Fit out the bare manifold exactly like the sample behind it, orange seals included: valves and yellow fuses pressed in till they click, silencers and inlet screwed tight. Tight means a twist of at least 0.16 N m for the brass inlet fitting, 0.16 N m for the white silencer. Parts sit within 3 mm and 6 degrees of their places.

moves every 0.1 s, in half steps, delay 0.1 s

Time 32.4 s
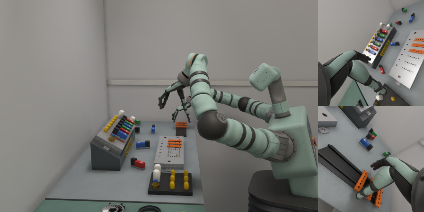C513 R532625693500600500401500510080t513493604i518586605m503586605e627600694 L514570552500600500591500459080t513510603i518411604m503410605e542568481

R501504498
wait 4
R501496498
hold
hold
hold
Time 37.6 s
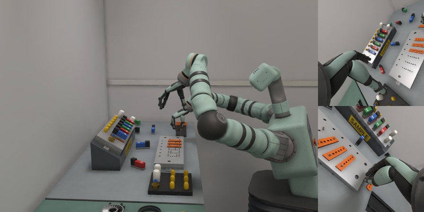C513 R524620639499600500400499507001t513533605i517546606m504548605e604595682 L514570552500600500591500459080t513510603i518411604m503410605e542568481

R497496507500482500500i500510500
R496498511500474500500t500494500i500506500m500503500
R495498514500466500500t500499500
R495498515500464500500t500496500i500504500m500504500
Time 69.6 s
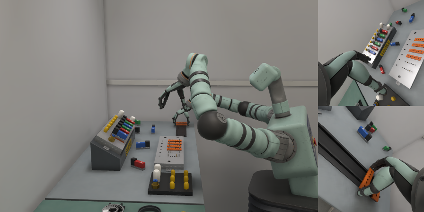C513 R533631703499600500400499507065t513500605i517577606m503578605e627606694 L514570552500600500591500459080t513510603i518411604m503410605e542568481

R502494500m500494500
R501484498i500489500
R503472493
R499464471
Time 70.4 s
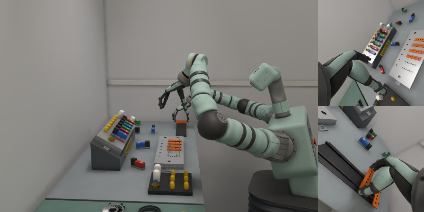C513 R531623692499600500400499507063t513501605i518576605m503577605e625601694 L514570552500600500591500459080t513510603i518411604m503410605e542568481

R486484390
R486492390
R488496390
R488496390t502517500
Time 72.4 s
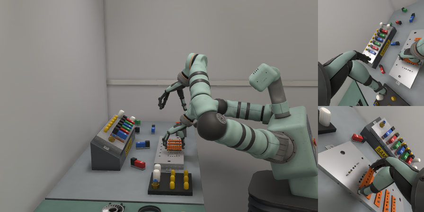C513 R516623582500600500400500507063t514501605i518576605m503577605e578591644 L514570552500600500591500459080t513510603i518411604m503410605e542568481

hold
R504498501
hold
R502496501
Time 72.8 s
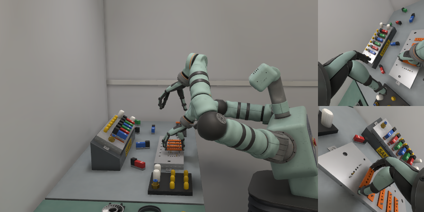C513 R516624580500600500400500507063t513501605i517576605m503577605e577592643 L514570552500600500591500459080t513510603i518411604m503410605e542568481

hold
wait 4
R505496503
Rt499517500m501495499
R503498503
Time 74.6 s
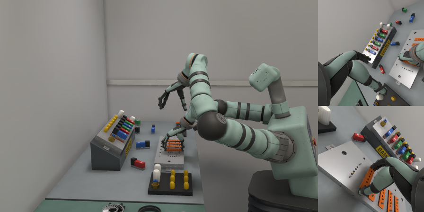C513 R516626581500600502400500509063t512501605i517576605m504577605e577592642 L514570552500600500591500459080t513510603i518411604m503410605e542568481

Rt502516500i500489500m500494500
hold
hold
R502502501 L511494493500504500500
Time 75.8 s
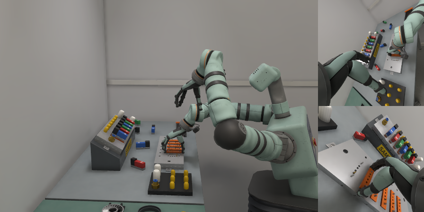C513 R516627581500600502400500509070t513498604i518580605m504580605e577593642 L531565534499600501571501430080t513510603i518411604m503410605e557570462

R507478519i500504500m500505500 L537486466498522499500
R508470543m500502500 L528488479498514499500e526496481
R512468567 L520490487500508500500e525492486
R515472589 L511494493500504500500e514496490
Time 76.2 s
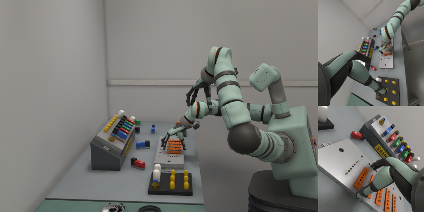C513 R517623587499600502400499509080t513493604i518586605m504586605e580591650 L538562528500600500561500420080t513510603i518411604m503410605e564569457

R516480601e534512574 Le504498499
R517486605
R517494607500500498500 L502496501
R517496607
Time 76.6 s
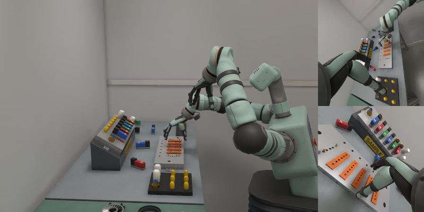C513 R519620606499600501400499509080t513493604i518585605m504586605e586593663 L539562527500600500560500420080t513510603i518411604m503410605e565569457

R518496609
R517496607
R517498607
R517498607500502500500
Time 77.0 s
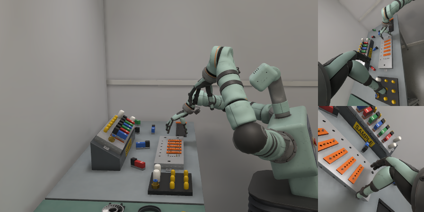C513 R523619633500600501400500509080t513493604i518585605m504586605e601596680 L539562527500600500560500420080t513510603i518411604m503410605e565569457

R517498607
R517498607
R517498607
R517496605
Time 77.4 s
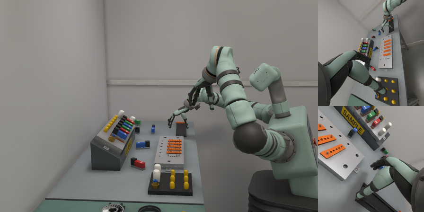C513 R526620653500600500400500510080t513493604i518585605m504586605e611598687 L539562527500600500560500420080t513510603i518411604m503410605e565569457

R517496605
R517498605
R517498605
R517500605500502500500
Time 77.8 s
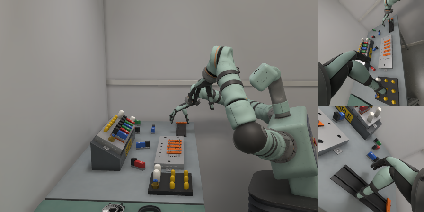C513 R529620680500600500400500510080t513493604i518585605m504586605e622599693 L539562527500600500560500420080t513510603i518411604m503410605e565569457

R516502603
R517508597
R515514589
R513518571
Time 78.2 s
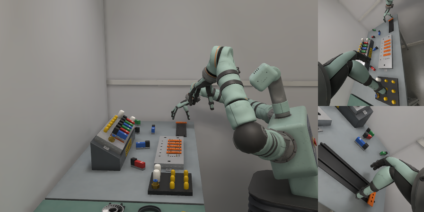C513 R532621700500600500401500510080t513493604i518585605m504586605e625600694 L539562527500600500560500420080t513510603i518411604m503410605e565569457

R511520553
R506516534
R505510519
R504504507
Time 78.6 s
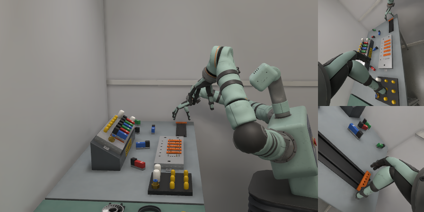C513 R534626713500600500401500510080t513493604i518585605m504586605e625602694 L539562527500600500560500420080t513510603i518411604m503410605e564569457

hold
R501496498500500500500
hold
hold
hold
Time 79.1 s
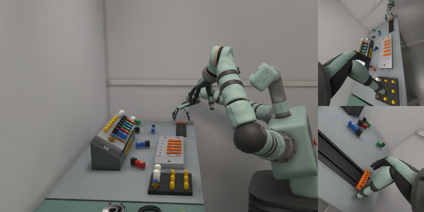C513 R534626714500600500401500510080t513493604i518585605m504586605e625602694 L539562527500600500560500420080t513510603i518411604m503410605e564569457

hold
R501496498
hold
R501498498
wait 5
R502506500500496500500
R502516501500494500500t500503500i500497500m500497500
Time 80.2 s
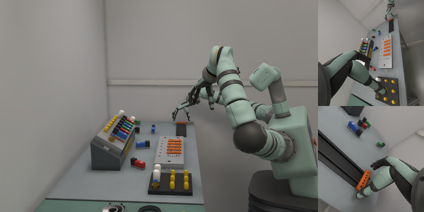C513 R534627713500600500401500510080t513493604i518585605m504586605e625602694 L539562527500600500560500420080t513510603i518411604m503410605e564569457

R502520501500496502500t500506500i500495500m500495500
R502516500i500495500m500495500
R502508500t500505500i500495500m500495500
Rt499505500i500495500m500495500
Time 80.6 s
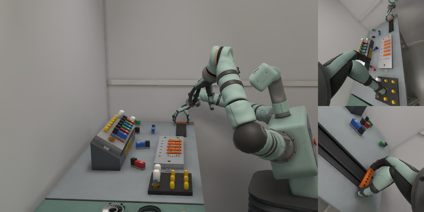C513 R533631714499600500400499507068t513499604i518579605m504580605e625605694 L539562527500600500560500420080t513510603i518411604m503410605e564569457

Rt499505500i500495500m500495500
Rt500501500i500501500m500495500
Rt501507500i500497500m500499500
Rt501514501i500492501m500497500
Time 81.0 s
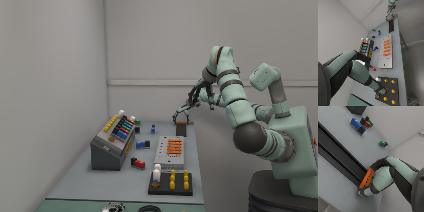C513 R533631714499600500400499507066t513500604i518578605m504578605e625605694 L539562527500600500560500420080t513510603i518411604m503410605e564569457

Rt501520500i500488500m500495500
Rt500518500
R501494498i500488500m500493499
R501484498t500518500m500493500
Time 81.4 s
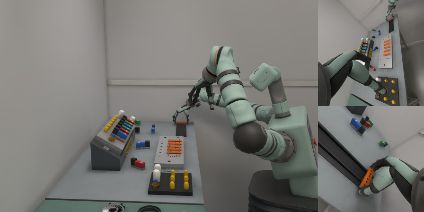C513 R533631714499600500400499508063t513502605i518577605m504578605e625605694 L539562527500600500560500420080t513510603i518411604m503410605e564569457

R503474493
R500464475
R497460451
R493462426
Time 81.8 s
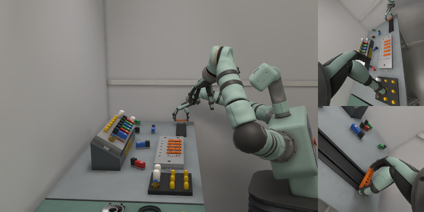C513 R533626710499600500400499508063t513502605i518577605m504578605e625603694 L539562527500600500560500420080t513510603i518411604m503410605e564569457

R489466404
R490476396500498498500
R489484392
R487492392
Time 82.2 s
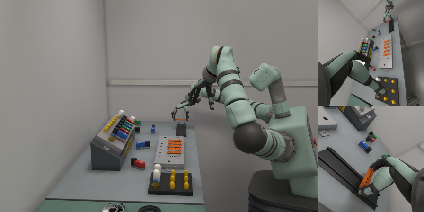C513 R530620689500600501400500507063t513502605i518577605m504578605e624600693 L539562527500600500560500420080t513510603i518411604m503410605e564569457

R487494392
R489496392498500500500t502518499i499488500
R489496392
R489496392
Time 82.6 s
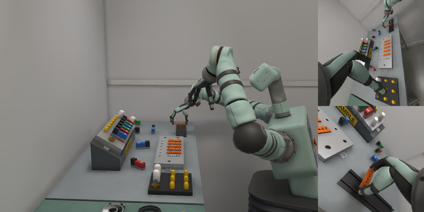C513 R527620665500600501400500507063t513502605i518577605m504578605e618599691 L539562527500600500560500420080t513510603i518411604m503410605e564569457

R489496392
R489498392
R489498392
R489496394
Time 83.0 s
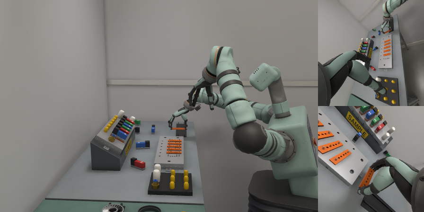C513 R524620641500600500400500507063t514502604i517577605m504577605e607597684 L539562527500600500560500420080t513510603i518411604m503410605e564569457

R489496394
R489496394
R489496394e443496435
R489496394t500518500
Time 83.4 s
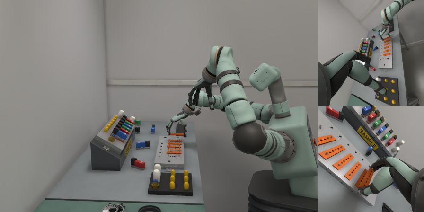C513 R521620618500600500400500507063t514502604i517577605m504577605e594594673 L539562527500600500560500420080t513510603i518411604m503410605e564569457

R489498394
R489498394
R490498396
R490500399
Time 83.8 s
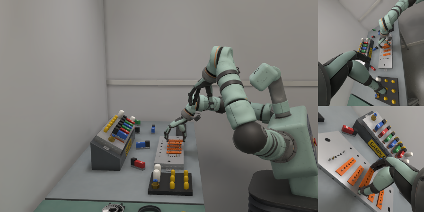C513 R518620594500600500400500507063t513501605i517577605m504577605e583591656 L539562527500600500560500420080t513510603i518411604m503410605e565569457

R490504408
R495508425
R497512443
R498512464
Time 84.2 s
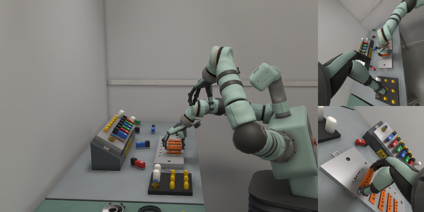C513 R516622575500600501400500507063t513501605i517577605m504577605e577589639 L539562527500600500560500420080t513510603i518411604m503410605e564569457

R499508480t499519499
R503504493
hold
R502496501
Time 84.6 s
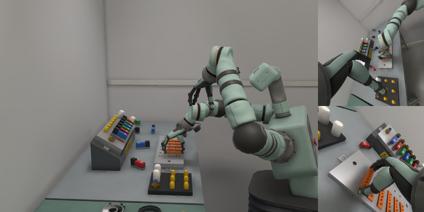C513 R515624571500600500400500507063t512502604i517577605m504577605e576590634 L539562527500600500560500420080t513510603i518411604m503410605e564569457

hold
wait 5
Rt502518500
R505498503
hold
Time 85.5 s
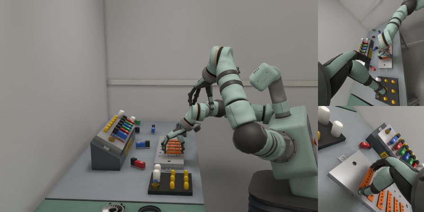C513 R515624571500600500400500507063t512502604i517577605m504577605e576590634 L539562527500600500560500420080t513510603i518411604m503410605e564569457

hold
R502496501
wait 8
R502498500506500501500
R502500500510500500500
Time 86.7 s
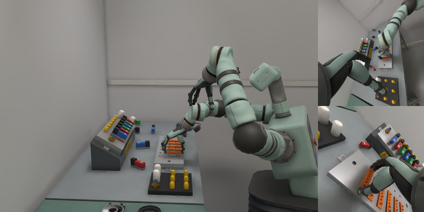C513 R515624571500600500400500507063t513501604i517577605m504577605e576590634 L539562527500600500560500420080t513510603i518411604m503410605e564569457

R502502500508500500500
R502504500504500501500
R502504501
R502502501
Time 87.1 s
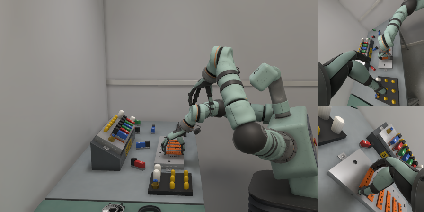C513 R515626571500600506400499507063t513501604i517577605m504577605e575590632 L539562527500600500560500420080t513510603i518411604m503410605e564569457

R502500501
hold
hold
R504502501
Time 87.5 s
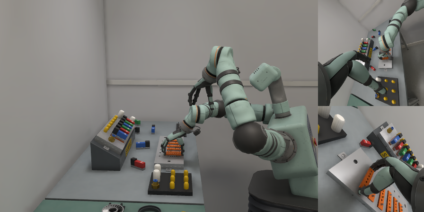C513 R515626571500600506400499507063t513501604i517577605m504577605e575590632 L539562527500600500560500420080t513510603i518411604m503410605e564569457

R504506501t500514500i500491500m500495499
R502504501t500505500i500497500m500498500
Rt500499500i500501500m500501500
Rt500499500i500501500m500501500
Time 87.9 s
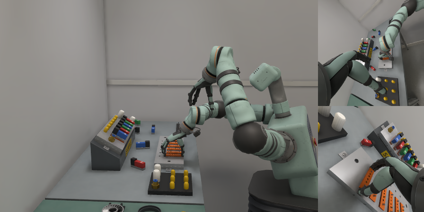C513 R515628571500600506400499507065t513500604i517577605m504578605e575591632 L539562527500600500560500420080t513510603i518411604m503410605e564569457

Rt500499500i500502500m500502500
Rt500498500i500503500m500503500
Rt500495500i500506500m500506500
R501488506t500494500i500507500m500509500
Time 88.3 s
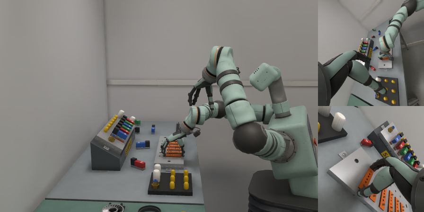C513 R515628571500600506400499507070t513498604i518580605m504580605e575591632 L539562527500600500560500420080t513510603i518411604m503410605e564569457

R499478515500502500500i500504500m500508500
R494472534496508501500m500502500
R487470557492514502500
R481472576490520500500m500498500
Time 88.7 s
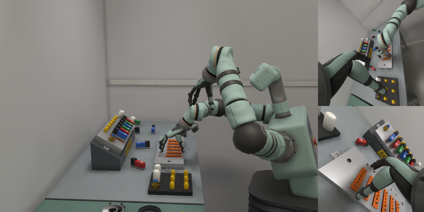C513 R513623578500600503401499513081t513493604i518585605m504587605e576589637 L539562527500600500560500420080t513510603i518411604m503410605e564569457

R476478590490522500500
R474486597490522502500
R474490597491524504500
R478494588491522504500
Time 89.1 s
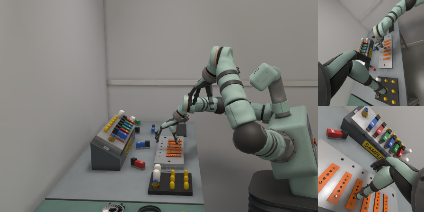C513 R507620596499600496404500528081t513492604i518585605m504586605e579589646 L539562527500600500560500420080t513510603i518411604m503410605e565569457

R481496576493520504500
R484498563495516503500
R487496550495512503500
R492496535496508501500
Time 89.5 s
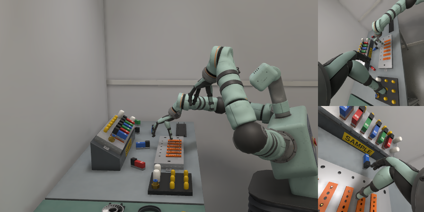C513 R503620611495599491409500540081t513492604i518585605m504586605e582591654 L539562527500600500560500420080t513510603i518411604m503410605e565569457

R497498523498506500500
hold
R503496503
hold
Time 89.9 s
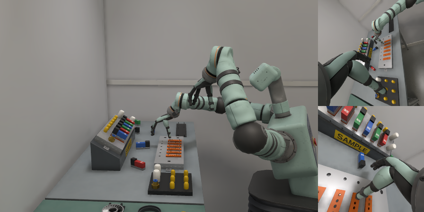C513 R501620615495599489410500544081t513492604i518585605m504586605e583591656 L539562527500600500560500420080t513510603i518411604m503410605e565569457

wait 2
R504496501
R507496504 B501501501
R511498510 B501502502
R511498512500502500500 B502503503
R513496513 B503504504
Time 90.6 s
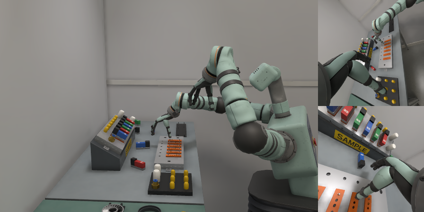C513 R502620615495599489410500543081t513492604i518585605m504586605e583591656 L539562527500600500560500420080t513510603i518411604m503410605e565569456

R516496517500502500500 B503505505
R519498520 B503506506
R522496522500502500500 B504507506
R524496525500504500500 B505507507
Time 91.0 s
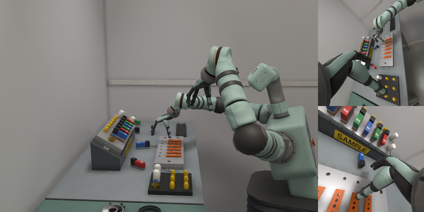C513 R501620615494599489410500543081t513492604i518585605m504586605e581591658 L537562523500600500561500421080t513510603i518411604m503410605e564569454

R525498529 B505508508
R526498531500504500500 B505509509
R530496532500504500500 B505510509
R533496533500504500500 B506510510
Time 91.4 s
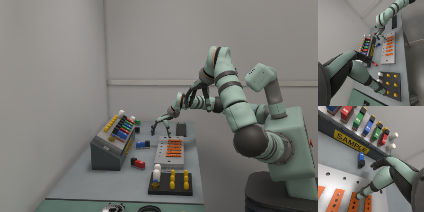C513 R502620615494599489410499544081t513492604i518585605m504586605e579591661 L534562518500600500563500423080t513510603i518411604m503410605e563569448

R533496535500504498500 B507510511
R534498539500504498500 B507511511
R534498541500504500500 B507512512
R539496542500504500500 B507513512
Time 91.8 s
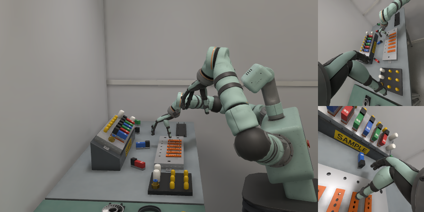C513 R502620616494599489410499544081t513492604i518585605m504586605e577591663 L531562511500600500566500425080t513510603i518411604m503410605e562569441

R541496542500506498500 B508513513
R539496544500506498500 B508513513
R538498547500506498500 B508514513
R542498548500506500500 B508514514
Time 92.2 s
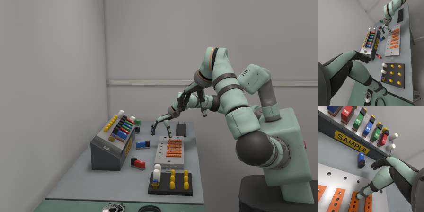C513 R502620615494599489410499544081t513492604i518585605m504586605e576590665 L527562502500600500569500427080t513510603i518411604m503410605e561569434

R542496548500506500500 B509514514
R543496549 B509514514
R542498548500504498500 B509514514
R545498549501506498500 B509515515
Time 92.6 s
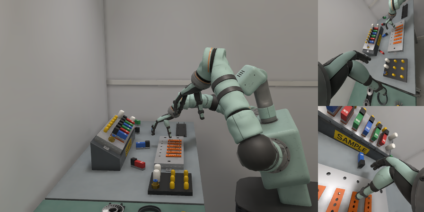C513 R502620615494599489410499543081t513492604i518585605m504586605e576589666 L524562492500600500572500430080t513510603i518411604m503410605e560569426

R545496549502506500500 B508515515
R542496548500506500500 B508514514
R542496548500506498500 B509514514
R543498549500506498500 B509515514
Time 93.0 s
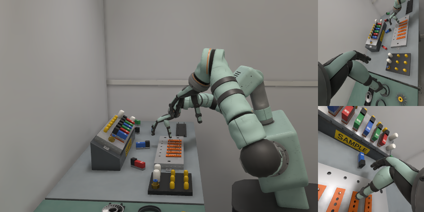C513 R502620615494599489410499543081t513492604i518585605m504586605e577588665 L521562483500600500575500433080t513510603i518411604m503410605e560569419

R540498546500506500500 B508514514
R539496544500506500500 B508514513
R542496546500506498500 B508514513
R539496544501506498500 B508513513
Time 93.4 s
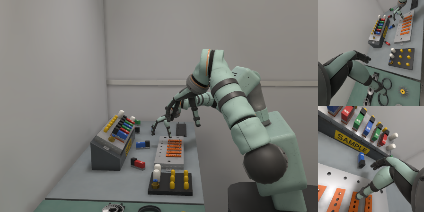C513 R502620615494599489410499543081t513492604i518585605m504586605e579585663 L518562473500600500577500437080t513510603i518411604m503410605e560569411

R537498543502504500500 B508512513
R536498541500504500500 B508512512
R536498539500504500500 B507512512
R534496537500504500500 B506511511
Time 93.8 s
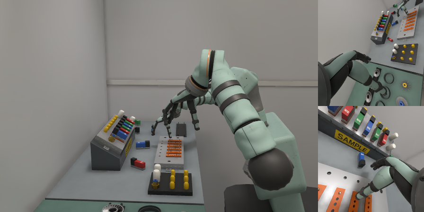C513 R502620615494599489410499543081t513492604i518585605m504586605e584580658 L516562464500600500580500440080t513510603i518411604m503410605e561569402

R533496535500504498500 B506511510
R531496534500504498500 B506510510
R526498531500504500500 B506509509
R523498529500504500500 B506508508
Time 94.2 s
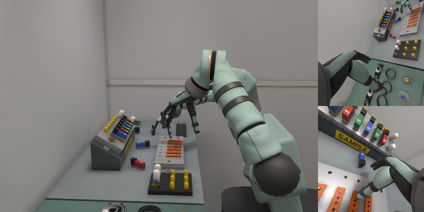C513 R502619615494599489410500543081t513492604i518585605m504586605e588575652 L515562456500600500582500443080t513510603i518411604m503410605e561569397

R523498527500504500500 B505508508
R522498524 B504507507
R521496520500502500500 B503506506
R519496518 B503505505
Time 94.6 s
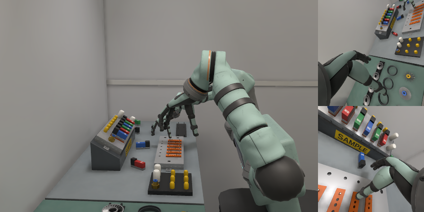C513 R502620615494599489410499543081t513492604i518585605m504586605e590572649 L514562451500600500583500444080t513510603i518411604m503410605e561569393

R514498517500502500500 B503505504
R511498514 B502504504
R508498508 B502503503
R507496504500502500500
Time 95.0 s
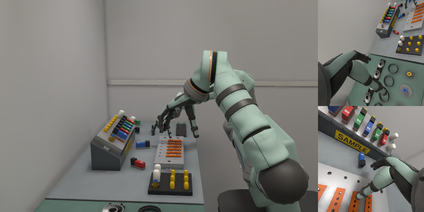C513 R502620615494599489410499543081t513492604i518585605m504586605e592570645 L513562448500600500584500445080t513510603i518411604m503410605e562569391

R505498505 B501501501
hold
hold
R502496500
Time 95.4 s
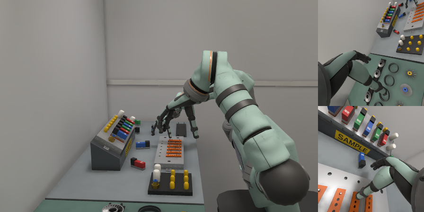C513 R502620615494599489410500543081t513492604i518585605m504586605e592570644 L513562447500600500584500446080t513510603i518411604m503410605e562569390

hold
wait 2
R499498513498504500500
R494498528496506501500
R487496550495512503500
